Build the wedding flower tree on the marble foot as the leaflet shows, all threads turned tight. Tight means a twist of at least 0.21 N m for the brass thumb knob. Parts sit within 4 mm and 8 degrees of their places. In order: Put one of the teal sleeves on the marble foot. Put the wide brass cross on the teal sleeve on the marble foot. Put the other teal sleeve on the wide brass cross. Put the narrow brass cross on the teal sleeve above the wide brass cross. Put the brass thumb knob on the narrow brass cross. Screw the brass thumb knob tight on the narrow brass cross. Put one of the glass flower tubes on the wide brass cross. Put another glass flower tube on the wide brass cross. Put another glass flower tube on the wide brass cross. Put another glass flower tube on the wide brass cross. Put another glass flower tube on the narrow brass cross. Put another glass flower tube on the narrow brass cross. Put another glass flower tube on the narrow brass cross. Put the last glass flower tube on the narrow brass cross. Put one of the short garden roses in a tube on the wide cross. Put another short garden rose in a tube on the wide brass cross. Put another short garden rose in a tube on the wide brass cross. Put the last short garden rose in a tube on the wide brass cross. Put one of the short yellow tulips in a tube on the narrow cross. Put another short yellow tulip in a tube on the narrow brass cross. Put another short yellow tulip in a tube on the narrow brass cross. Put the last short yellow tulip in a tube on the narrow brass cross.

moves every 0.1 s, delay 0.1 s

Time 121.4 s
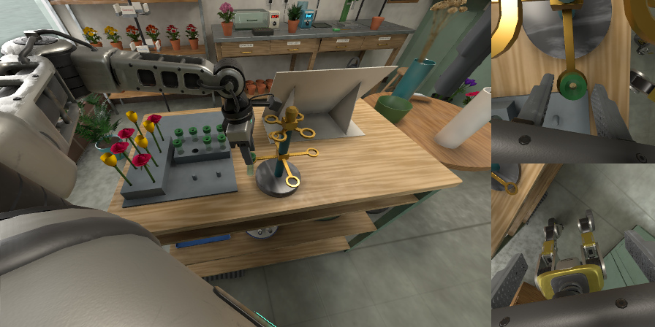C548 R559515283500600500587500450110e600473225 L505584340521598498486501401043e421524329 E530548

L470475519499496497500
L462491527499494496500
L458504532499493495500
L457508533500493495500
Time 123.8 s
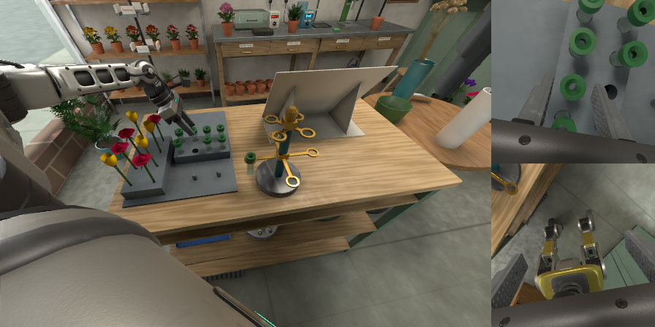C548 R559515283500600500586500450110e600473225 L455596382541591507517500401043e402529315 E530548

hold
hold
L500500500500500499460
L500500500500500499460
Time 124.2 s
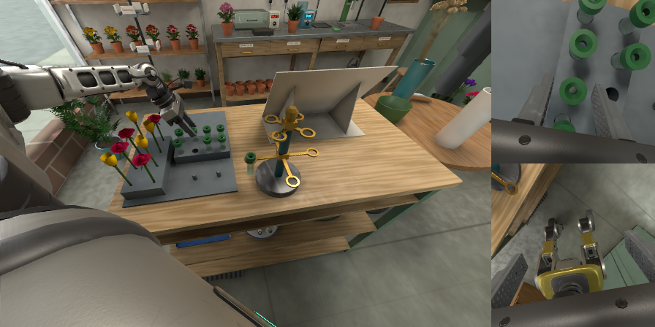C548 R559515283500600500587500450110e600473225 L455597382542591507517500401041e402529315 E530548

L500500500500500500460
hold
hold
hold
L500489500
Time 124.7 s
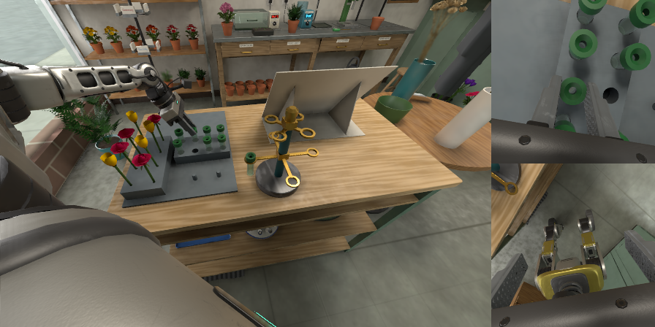C548 R559515283500600500587500450110e600473225 L455597382542591507517500401027e402529315 E530548

L500478500
L500470500
L500467500
L502459498
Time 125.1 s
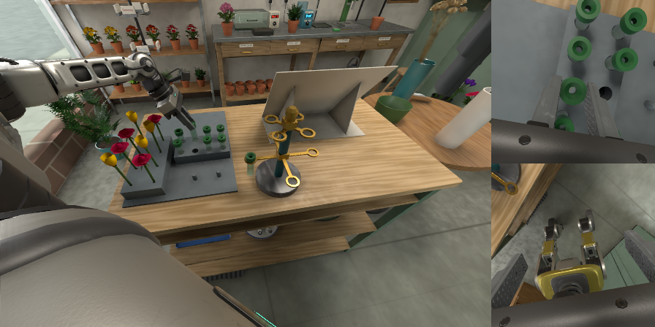C548 R559515283500600500587500450110e600473225 L455587382542591507517500401027e400527314 E530548

L506453494500498500500
L514453486500495500500
L523459478500493500500
L530468472500491500500
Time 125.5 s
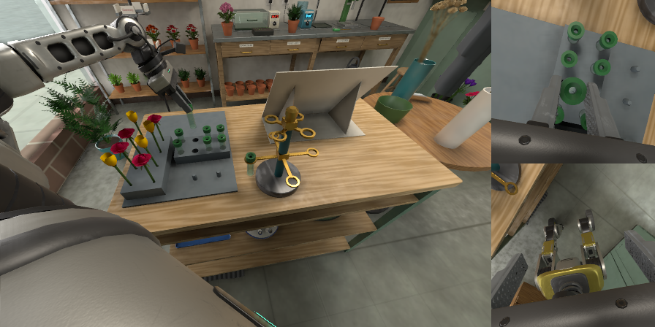C548 R559515283500600500587500450110e600473225 L459568378541591510522500402027e398525311 E530548

L535476468500489500500
L537483465499488500500
L539488463499488500500
L539491462499487500500
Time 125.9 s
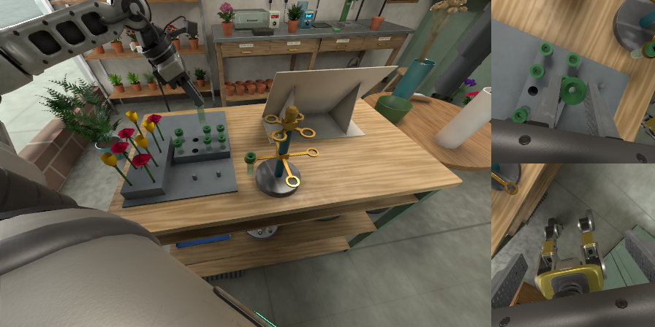C548 R559515283500600500587500450110e600473225 L474558364538591516537501407027e398524311 E530548

L539493462499487500500e512492512
L539494463499487500500e518488517
L539494463499487500500
L539494462499487500500
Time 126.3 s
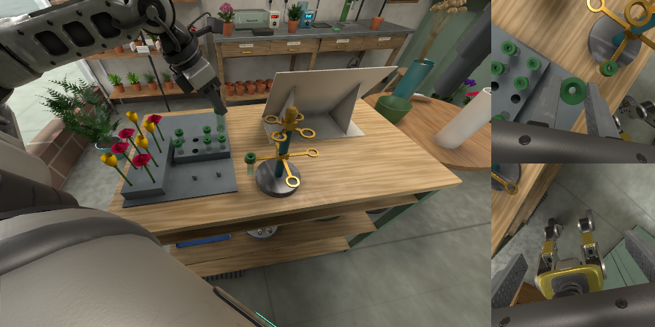C548 R559516283500600500587500450110e600473225 L491556348534591523554501416027e405520318 E530548

L539494463499487500500
L540494463499487500500
L541495464499487500500e553477525
L543496466500488500500e560475521
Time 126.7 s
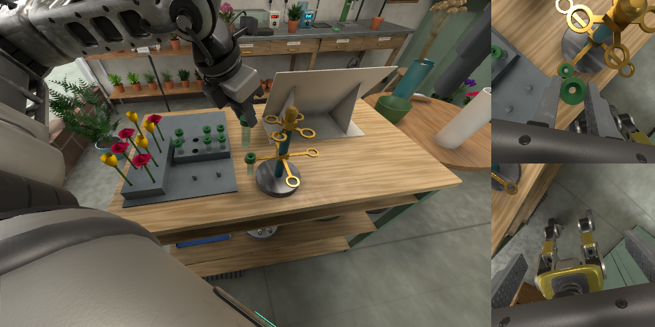C548 R559516283500600500587500450110e600473225 L506553334530592527567501426027e419515327 E530548

L544499469500489500500e563478516
L545508480500491499500e561488511
L544517491501495498500e552498507
L533528498501498498500
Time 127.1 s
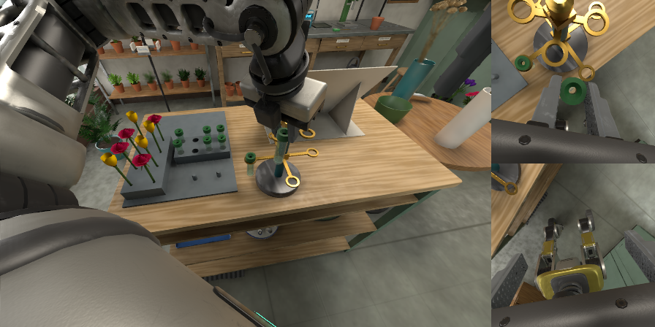C548 R559516283500600500587500450110e600473225 L526555321525591533578501438027e450506335 E530548

L518533501
L507528502
L502517501
L500507500
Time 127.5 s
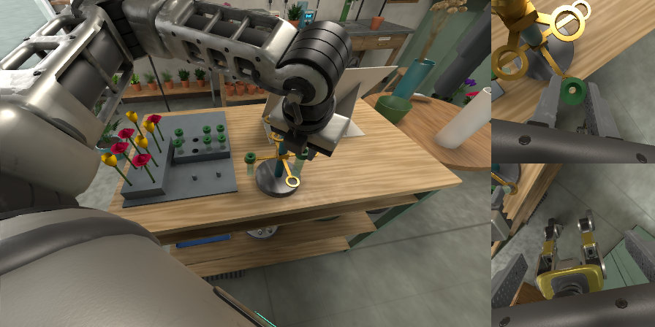C548 R559515283500600500587500450110e600473225 L534566321526591534579500439027e456512336 E530548

hold
hold
L500500500
L500501500
L499506500
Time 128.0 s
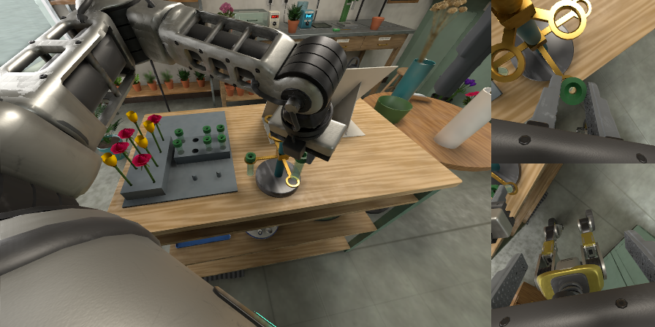C548 R559515283500600500587500450110e600473225 L534567321526591533579500439027e456512336 E530548

L498511499
L499514500
L500516500
L500522500
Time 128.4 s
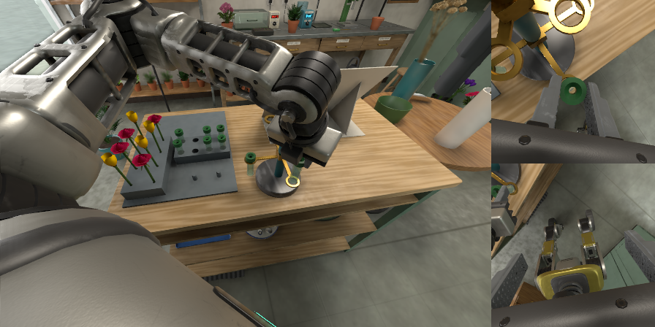C548 R559515283500600500587500450110e600473225 L533572321526591534579500439027e456515337 E530548

L500528500
L500529500e502513502
L500527500e503511501
L500520500
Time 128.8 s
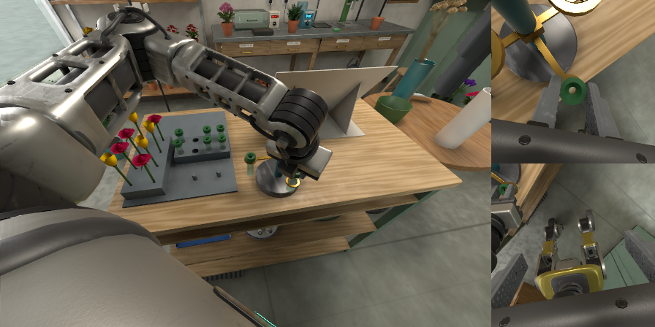C548 R559515283500600500586500450110e600473225 L533583321526591533579500439027e457521337 E530548

L500512500
L500506500
hold
hold
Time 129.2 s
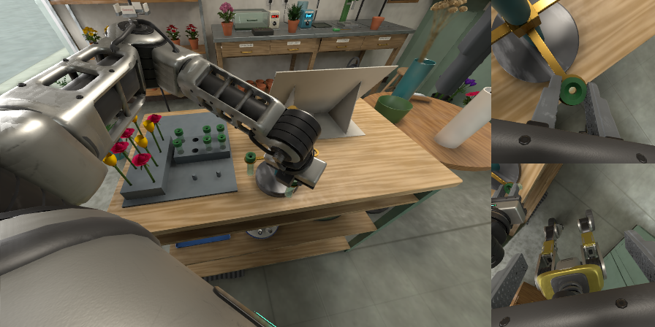C548 R559515283500600500587500450110e600473225 L533588321526591534579500439027e458522337 E530548

L500500500500500500516
hold
hold
hold
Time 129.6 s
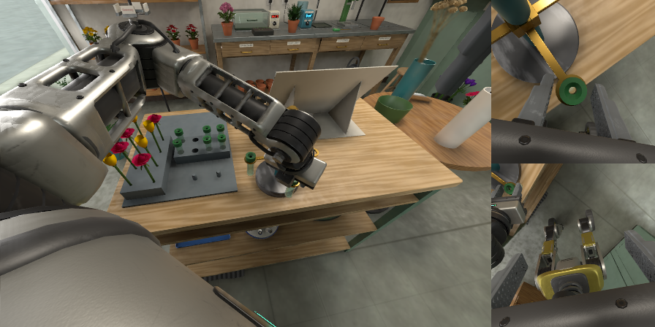C548 R559515283500600500587500450110e600473225 L533588321526591534579500439043e458522337 E530548

L499498499
L497490496
L494478493
L492464490
L491454489
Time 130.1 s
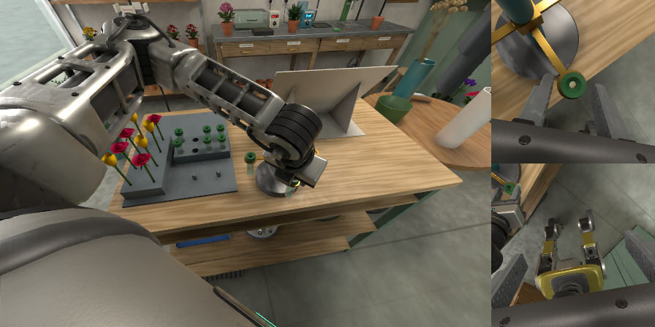C548 R559515283500600500587500450110e600473225 L532583319526591534579500439043e457520337 E530548

L491449495500502500500e487471495
L489451504500503500500e478473494
L480461518500506500500
L470475530500509500500
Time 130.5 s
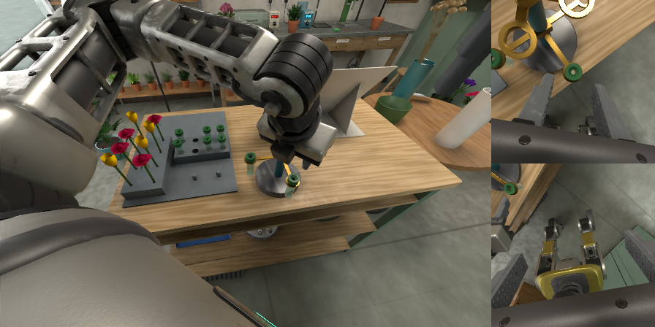C548 R559516283500600500586500450110e600473225 L527561318527590533577500436043e446509335 E530548

L464487537500511500500
L462496538500512501500
L462501539500512501500
L462504539500512500500
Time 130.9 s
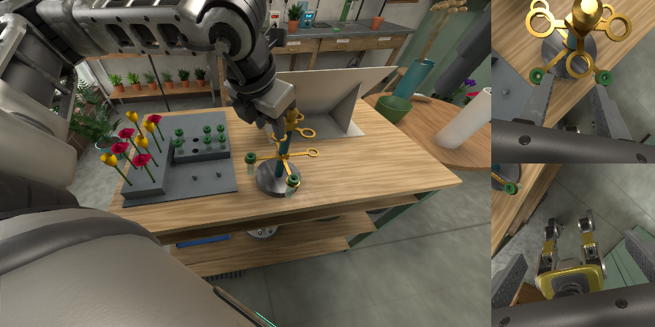C548 R559515283500600500587500450110e600473225 L514556332531591529567500426043e426513330 E530548

L461505539500513500500
L461506538501513500500
L462506538501513500500
L462506538500512501500
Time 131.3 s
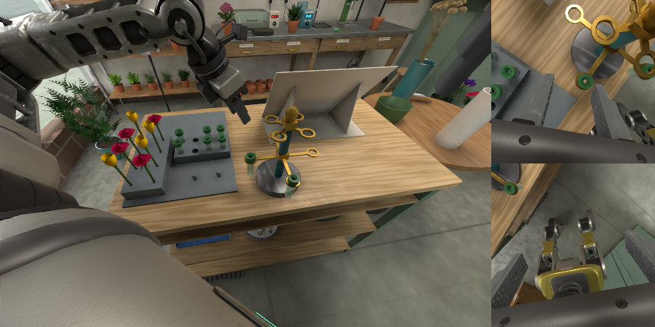C548 R559515283500600500587500450110e600473225 L495558350537590521551500414043e405522318 E530548

L461505539500512501500
L461506539501512501500
L462507538501513500500
L463510537501513500500
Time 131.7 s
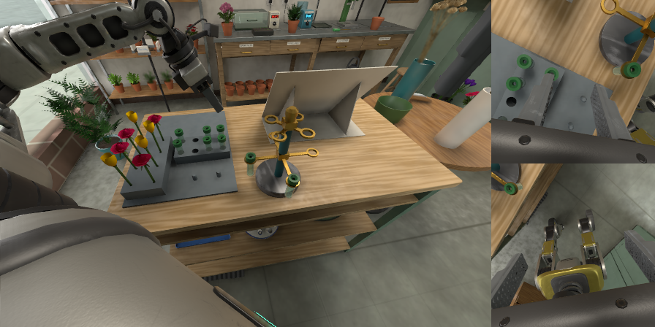C548 R559515283500600500587500450110e600473225 L479561367540591515535500406043e401524314 E530548

L465519534500511500500e503500502
L470530530500509501500e505501504
L479540522501507501500e505504505
L487545513501505500500
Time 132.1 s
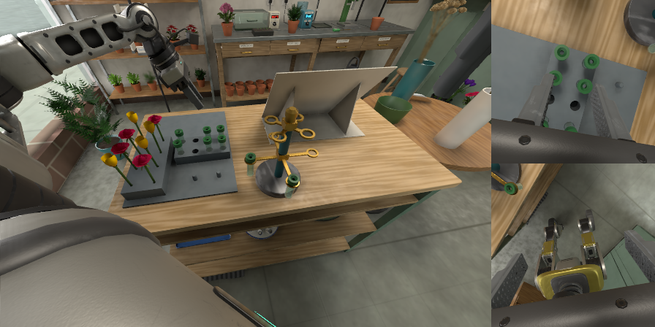C548 R559516283500600500586500450110e600473225 L465571381541591508520499402043e403525316 E530548

L493539506
L497528502
L500514500
hold
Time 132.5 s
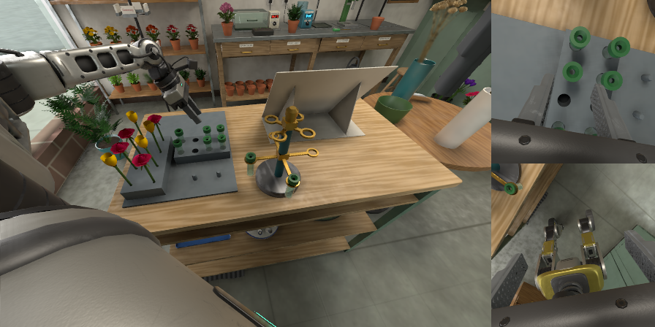C548 R559515283500600500587500450110e600473225 L462585383542590507517500401043e404527317 E530548

hold
hold
hold
L505508501500500501500
L509517502
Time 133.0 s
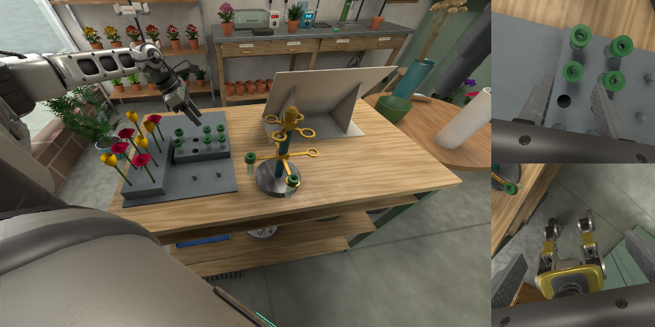C548 R559515283500600500587500450110e600473225 L462586383542591508517500402043e404528317 E530548

L511523503
L510523502500501500500
L507517501
L504510501
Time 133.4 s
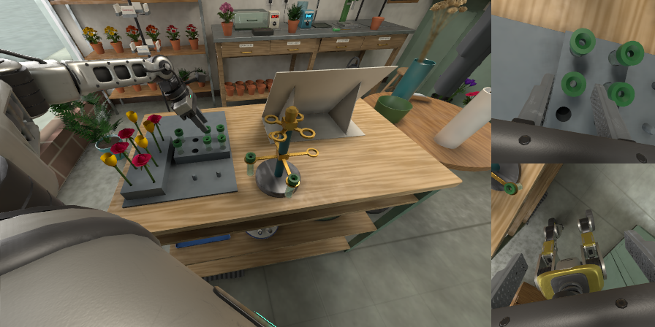C548 R559515283500600500587500450110e600473225 L467595384541591507516500401043e407530320 E530548

hold
L501501500
hold
L500500500500499500460
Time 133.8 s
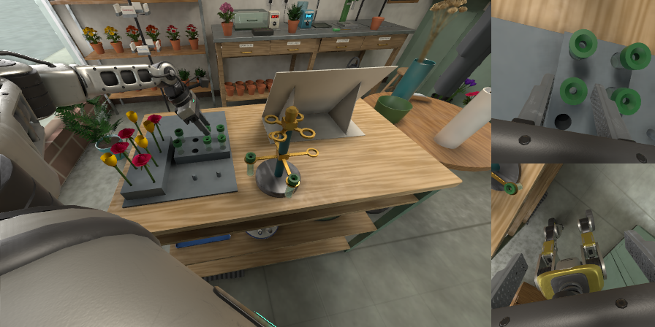C548 R559515283500600500587500450110e600473225 L468597384541591507516500401043e408530321 E530548

L499500500500500500460
L499500500500500500473
hold
hold
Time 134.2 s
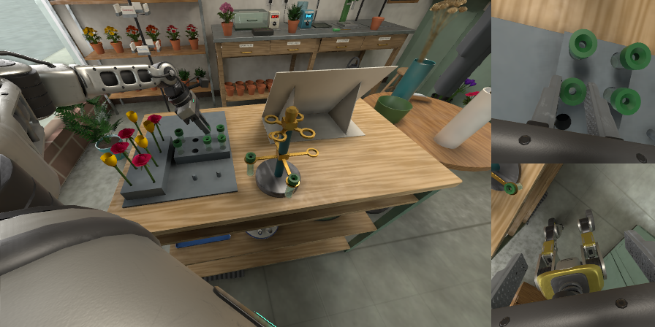C548 R559515283500600500587500450110e600473225 L467597384541591507517500401027e408530320 E530548

hold
L500489500
L500478500
L501470500
L502467499500501500500
